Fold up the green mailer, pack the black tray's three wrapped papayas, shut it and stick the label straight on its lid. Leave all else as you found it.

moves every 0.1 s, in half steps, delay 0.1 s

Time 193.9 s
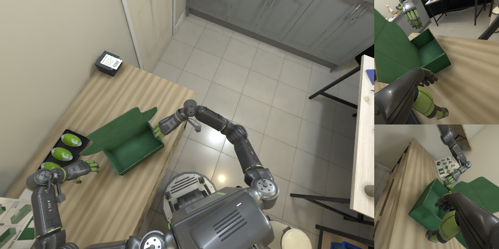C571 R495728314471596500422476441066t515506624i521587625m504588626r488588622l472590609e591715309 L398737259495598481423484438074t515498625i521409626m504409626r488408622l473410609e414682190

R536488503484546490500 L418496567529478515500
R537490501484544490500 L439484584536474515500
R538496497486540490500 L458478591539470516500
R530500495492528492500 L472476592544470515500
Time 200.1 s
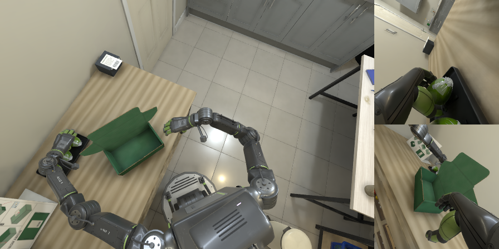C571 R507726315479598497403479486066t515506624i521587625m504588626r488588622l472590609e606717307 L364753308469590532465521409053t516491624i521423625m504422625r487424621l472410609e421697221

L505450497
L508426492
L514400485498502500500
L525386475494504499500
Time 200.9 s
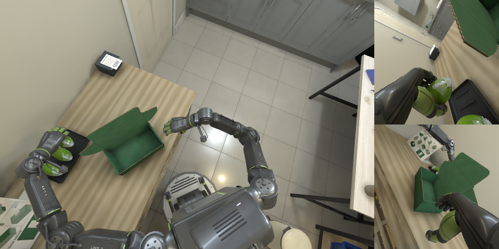C571 R507726314479598497403479486066t515506624i521587625m504588626r488588622l472590609e606717307 L372718299471592525462513408053t516491624i521424625m504422625r487424621l472410609e414680201

L559404444482508498500
L561406445483510496500t498487499
L565408446483512496500
L568410447483512496500
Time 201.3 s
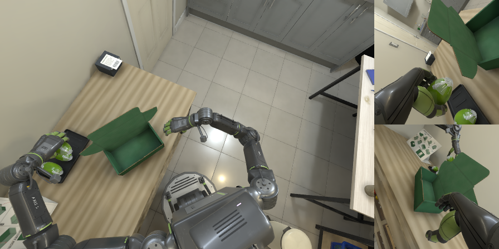C571 R507726315479598497403479486066t515506624i521587625m504588626r488588622l472590609e606717307 L382701288473595516457504410052t515491624i521424625m504422625r487424621l472410609e414675195

L573412446484512496500
L580418449489512495500
L589426454491514496500
L598438462493514494500
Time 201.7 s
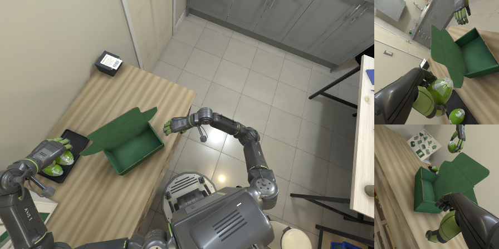C571 R507726315479598497403479486066t515506624i521587625m504588626r488588622l472590609e606717307 L397684276477597508450495413052t514491624i521424625m504422625r487424621l472410609e414670191

L609458475498514493500
L617486491502516492500
L617516512504516491500t501487499
L609540526506516491500
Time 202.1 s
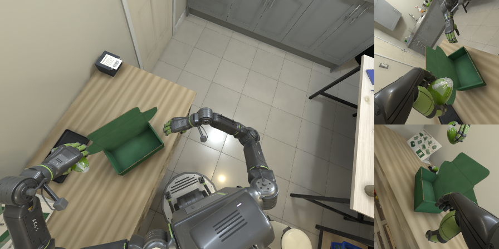C571 R507726314479598497403479486066t515506624i521587625m504588626r488588622l472590609e606717307 L419675271481598509442496419052t514491624i521424625m504422625r487424621l472410609e414669188

L598556538511516490500
L590566544515516489500
L583572549517516490500e501514506
L578576552519516490500
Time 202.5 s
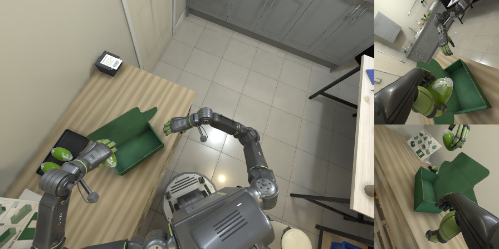C571 R507726315479598497403479486066t515506624i521587625m504588626r488588622l472590609e606717307 L442689280489598519432506427052t515491624i521424625m504422625r487424621l472410609e414673189

L573576555519514490500
L568578558519514490500
L565580563519512490500
L560580568518512492500
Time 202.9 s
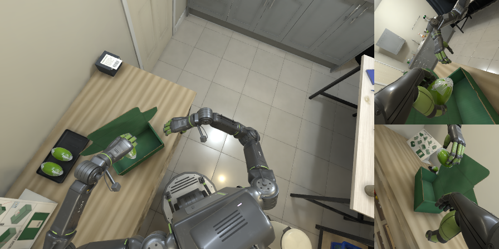C571 R507726314479598497403479486066t515506624i521587625m504588626r488588622l472590609e606717307 L457706292498595532426520436052t515491624i521424625m504422625r487424621l472410609e414679195

L551580572518510492500
L536574564514508493500
L521562542509506496500
L509542521
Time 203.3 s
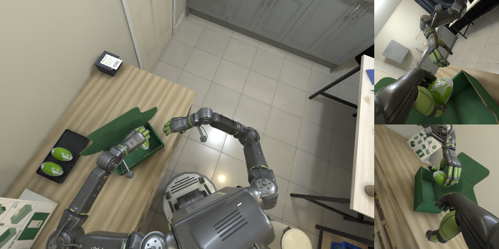C571 R507726315479598497403479486066t515506624i521587625m504588626r488588622l472590609e606717307 L466721305505591540424529443052t515491624i521424625m504422625r487424621l472410609e415686204

L504518507
hold
hold
L502498499
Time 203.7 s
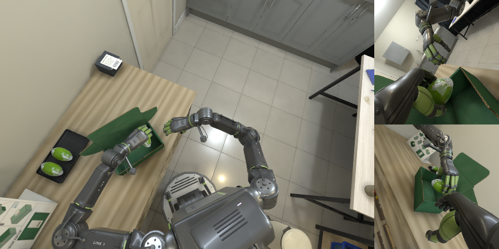C571 R507726314479598498403479486066t515506624i521587625m504588626r488588622l472590609e606717307 L467727307506591542423531444052t515491624i521424625m504422625r487424621l472410609e415689206

Lt499487499i499507499r501501500
hold
L502498500
hold
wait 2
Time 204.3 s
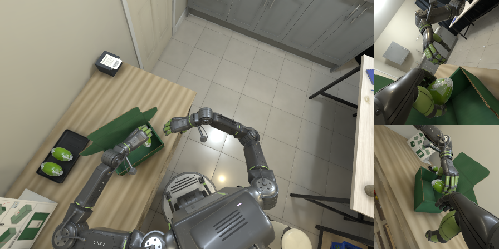C571 R507726315479598497403479486066t515506624i521587625m504588626r488588622l472590609e606717307 L467728308506591542423531444052t515491624i521424625m504422625r488424621l472410609e415689207

L500540500e501508502
L500580502
L502594500
L502582500
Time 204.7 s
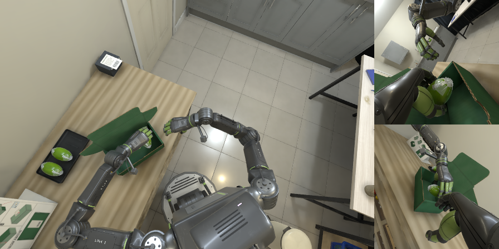C571 R507726315479598497403479486066t515506624i521587625m504588626r488588622l472590609e606717307 L467739308506591542423531444052t515491624i521424625m504422625r488424621l472410609e416691207

L500566498
L502544499
L502520499
L502504499
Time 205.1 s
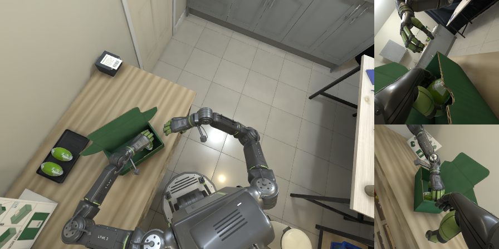C571 R507726315479598497403479486066t515506624i521587625m504588626r488588622l472590609e606717307 L467753308506591542423531444052t515491624i521424625m504422625r488424621l472410609e418698208

hold
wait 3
L502494499
hold
hold
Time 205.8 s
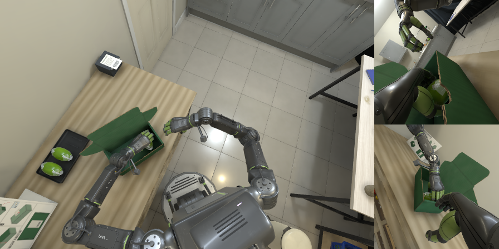C571 R507726315479598497403479486066t515506624i521587625m504588626r488588622l472590609e606717307 L467753308506591542423531444052t515491624i521424625m504422625r488424621l472410609e418698208

L500496498
hold
Lt500490500i500505500m500503500r500501500
Lt500497500i500502500m500501500
Lt500501500i500499500m500499500r500499500l500499500
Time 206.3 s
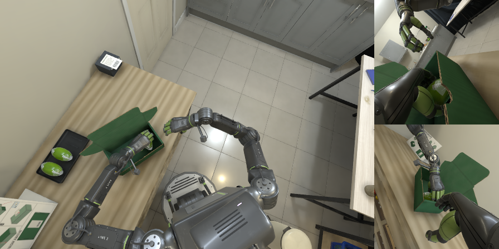C571 R507726315479598497403479486066t515506624i521587625m504588626r488588622l472590609e606717307 L467752308506591542423531444053t515491624i521424625m504422625r488423621l472410609e418698208

Lt500503500i500497500m500497500r500496500l500497499
Lt500504500i500495500m500495500r500494500l500495498
Lt500508500i500485500m500488500r500487500l500493497
L502498500i500488500m500490500l500497499
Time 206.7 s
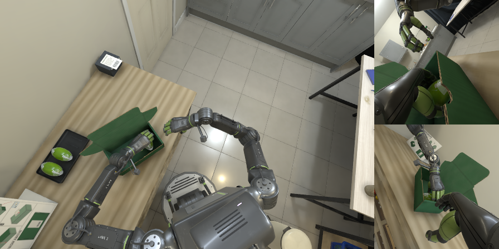C571 R507726315479598497403479486066t515506624i521587625m504588626r488588622l472590609e606717307 L467752308506590542423531444062t515495624i521419626m504418625r488419621l473407608e418698208

Lt500501500i500493500l500501500
hold
Lt500497500
hold
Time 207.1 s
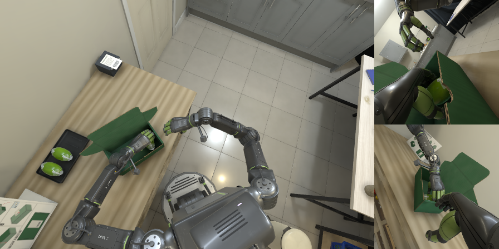C571 R507726315479598497403479486066t515506624i521587625m504588626r488588622l472590609e606717307 L467752308506591542423531444075t515499624i521409626m504409625r488410621l473407607e418698208

L503494497r499499500
L503488497
L502472499
L502452499
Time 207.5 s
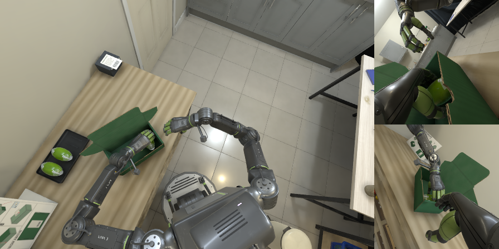C571 R507726315479598497403479486066t515506624i521587625m504588626r488588622l472590609e606717307 L467751308506591542423531444073t515498624i521409626m504409625r487409621l473407607e418698208

L500418498
L499388494
L491376486500498500500
L481378477498496500500
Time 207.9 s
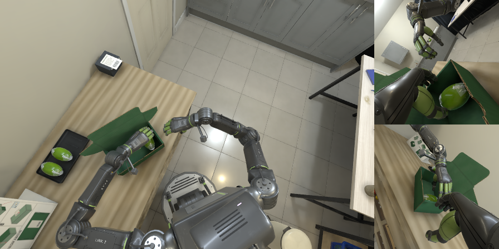C571 R507726315479598497403479486066t515506624i521587625m504588626r488588622l472590609e606717307 L466735308505590542423531444073t515498624i521409626m504409625r487409621l473407607e416691206

L466384469
L458390463498496501500
L451394457498496501500
L445396454498494500500
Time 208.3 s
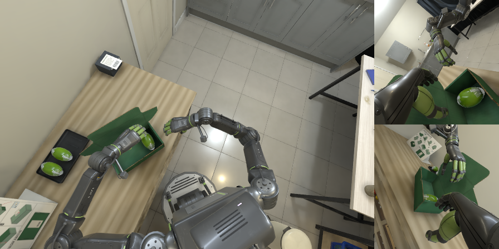C571 R507726314479598497403479486066t515506624i521587625m504588626r488588622l472590609e606717307 L459710302504591541425530442073t515498624i521409626m504409625r487409621l473407607e414682199

L438402452496494499500
L433408453496494501500
L426414457498492501500
L417422459498490501500
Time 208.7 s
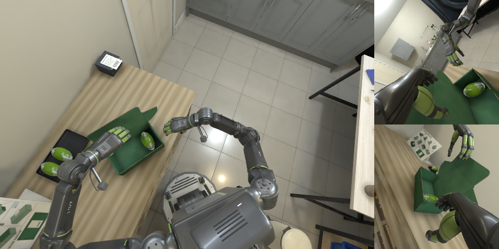C571 R507726314479598497403479486066t515506624i521587625m504588626r488588622l472590609e606717307 L446689292502592540427529438073t515498624i521409626m504409625r487409621l473407607e414676190

L406434463497488503500
L394448468497488503500
L388472477499486504500e503488497
L384494486499486504500
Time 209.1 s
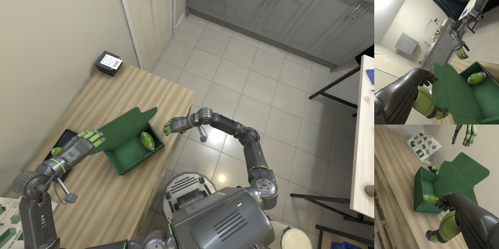C571 R507726314479598497403479486066t515506624i521587625m504588626r488588622l472590609e606717307 L421674283497592538433527431073t515498624i521409626m504409625r487409621l473407607e414672186

L384516493499484506500
L389536498501482506500
L399556500501482506500
L407570502500482508500
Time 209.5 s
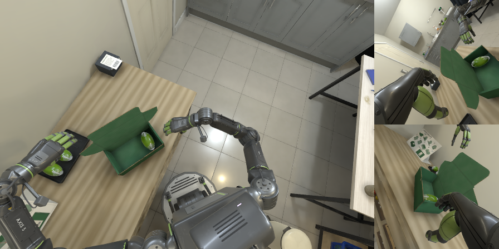C571 R507726315479598497403479486066t515506624i521587625m504588626r488588622l472590609e606717307 L399678282491592538440525424073t515498624i521409626m504409625r487409621l473407607e414672187

L417584503500480508500
L425592503502480509500
L434598501502482507500
L440602502502482507500
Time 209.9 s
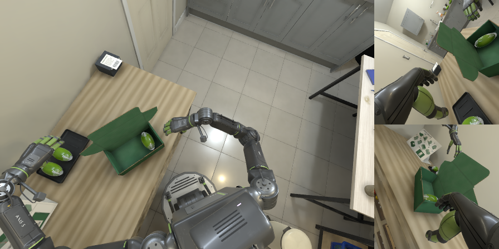C571 R507726315479598497403479486066t515506624i521587625m504588626r488588622l472590609e606717307 L379696283481591536450523417073t515498624i521409626m504409625r487409621l473407607e414676187

L446606503502482507500
L450608502501484506500
L456604502501488506500
L465596502501490504500
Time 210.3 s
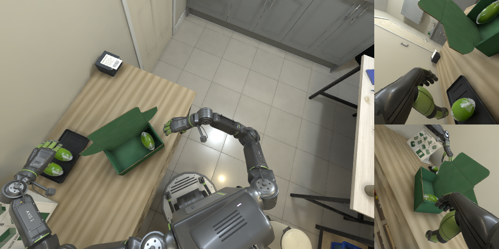C571 R507726314479598497403479486066t515506624i521587625m504588626r488588622l472590609e606717307 L366720283473590534459521411073t515498624i521409626m504409625r487409621l473407607e414681189

L482574500501492502500
L496548499
L502520499
hold
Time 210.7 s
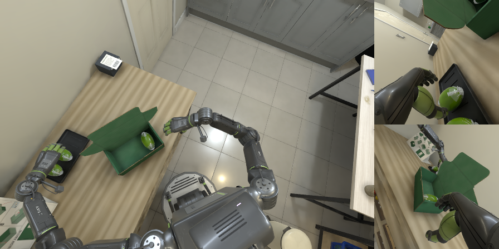C571 R507726315479598497403479486066t515506624i521587625m504588626r488588622l472590609e606717307 L361737283470589533464521409073t515498624i521409626m504409625r487409621l473407607e415687192

hold
hold
hold
L492524508
L483548519
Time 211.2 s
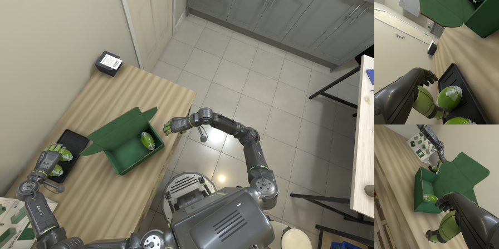C571 R507726314479598497403479486066t515506624i521587625m504588626r488588622l472590609e606717307 L361738283469589533464521409073t515498624i521409626m504409625r487409621l473407607e415688194

L482558522
L483550519500498502500
L488538514
L492524508
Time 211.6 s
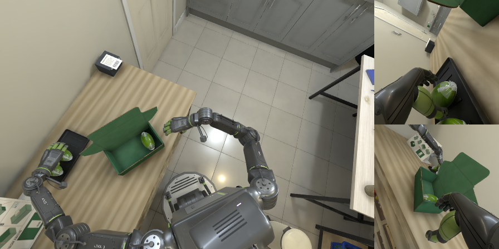C571 R507726315479598497403479486066t515506624i521587625m504588626r488588622l472590609e606717307 L357749287470589533464521409073t515498624i521409626m504409625r487409621l473407607e416694204

L497510503
L502502500
hold
L504496499
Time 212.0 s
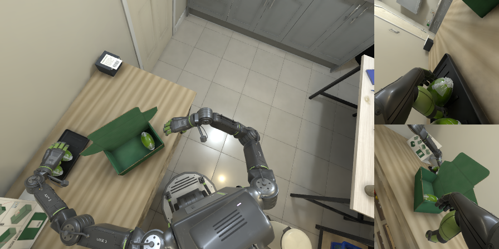C571 R507726314479598497403479486066t515506624i521587625m504588626r488588622l472590609e606717307 L355753289469589533464521409073t515498624i521409626m504409625r487409621l473407607e417696209

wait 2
Lt500495500i500503500m500505500r500506500l500510502
hold
Lt500495500m500505500r500506500l500509501
Lt499500500i500503500m500505500r500505500l500505500
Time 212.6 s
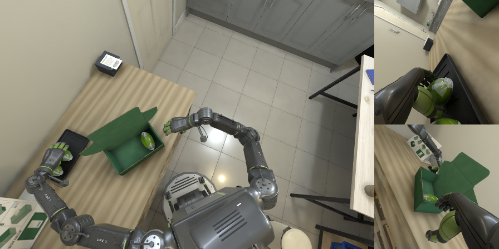C571 R507726315479598497403479486066t515506624i521587625m504588626r488588622l472590609e606717307 L355753289469589533464521409066t515494624i521411626m504413625r487414621l473416609e417696209

Lt500501500m500505500r500505500l500505500
Li500503500m500505500r500505500l500505500
Li500503500m500505500r500505500l500505500
Li500503500m500505500r500505500l500505500
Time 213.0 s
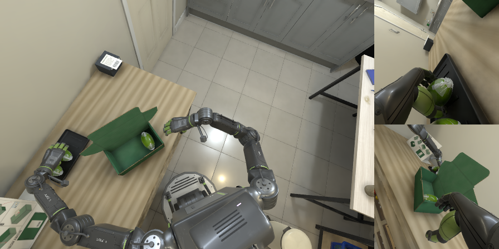C571 R507726314479598497403479486066t515506624i521587625m504588626r488588622l472590609e606717307 L355753289469589533464521409063t515495624i521415626m504419626r487420621l473423609e417696209

Li500503500m500505500r500505500l500505500
Li500504500m500500499r500505500l500505500
Li500504500m500499500r500505500l500505500
Li500504500r500499500l499505500
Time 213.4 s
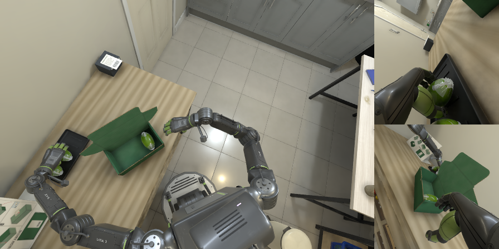C571 R507726315479598497403479486066t515506624i521587625m504588626r488588622l472590609e606717307 L355753289469589533464521409060t515496624i521419626m504422625r487425621l473429609e417696209

Li500506500l499505500
Ll500505500
Li500506500l500505500
Lt500494500i500503499m500502499l500492500
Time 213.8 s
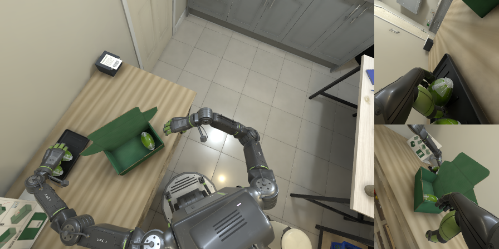C571 R507726314479598497403479486066t515506624i521587625m504588626r488588622l472590609e606717307 L355753289469589533464521409058t515496624i521424626m504421626r487424622l472435609e417696209

Lt500489500i500505499m500503499r501501500
Lt500484499i500507498m500504499
Lr500502500
Lt500485499i500510498m500505499l500501500
L504490499i500510499
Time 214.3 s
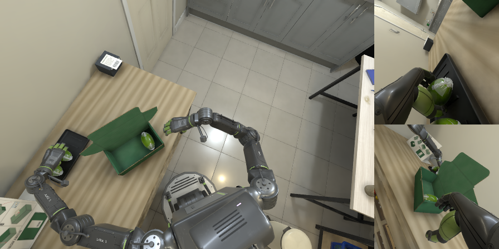C571 R507726314479598497403479486066t515506624i521587625m504588626r488588622l472590609e606717307 L355753289469589533464521409053t515492624i521424625m504422625r487424622l472427609e417696209

L504482499r500502500
L502466499
L503450497
L509426496500502500500
